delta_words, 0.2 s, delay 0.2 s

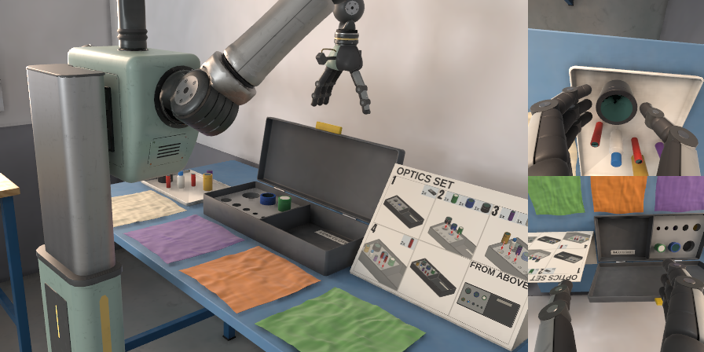R 204 237 1381, 0 100 0, -69 0 72, 126, tips 0 -75 145, 23 74 147, 0 74 147, -23 74 147. L -356 597 1948, 0 100 0, 76 1 65, 70, tips 0 45 145, 23 -43 146, 0 -43 146, -23 -43 147. Base. Camera 647, 1 30 95, 100 -2 0

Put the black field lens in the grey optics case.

R right 0 L right 0 tipaway 0 close 9t500495500i500505500m500505500r500505500 B500500500
